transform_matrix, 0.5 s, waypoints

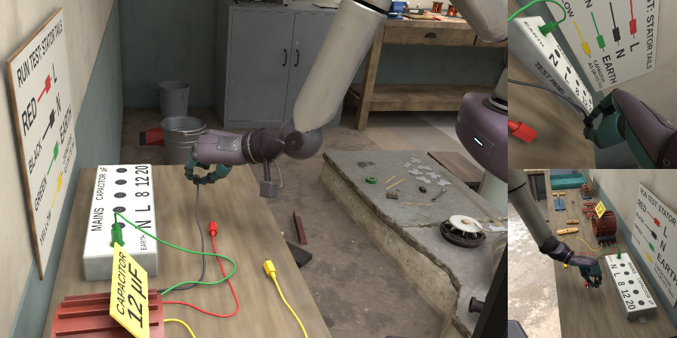R 653 56 82, 42 -43 -80, 91 18 38, 5, tips 14 32 124, 16 59 126, 7 45 63, -10 43 56, -22 42 51. Camera 491 869 509, 6 -90 -44, -99 -10 7
matrix: 0.026 0.906 0.422 0.653 0.884 0.176 -0.433 0.056 -0.466 0.384 -0.797 0.082; gripper: 0.005; thumb: 0.014 0.032 0.124; index: 0.016 0.059 0.126; middle: 0.007 0.045 0.063; ring: -0.010 0.043 0.056; little: -0.022 0.042 0.051

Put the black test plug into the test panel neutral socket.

matrix: 0.257 0.828 0.498 0.693 0.961 -0.273 -0.041 0.117 0.102 0.489 -0.866 0.122; gripper: 0.000; thumb: 0.015 0.041 0.122; index: 0.017 0.050 0.123
